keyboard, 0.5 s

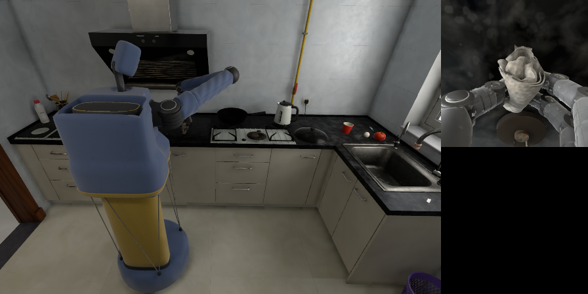R -304 859 1743, 0 99 16, -100 0 1, 16, tips 0 -10 176, 15 31 177, -15 25 178. Base. Camera 1754, 1 53 85, 100 -1 0

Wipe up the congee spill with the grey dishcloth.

> a94 r26 w38 x15
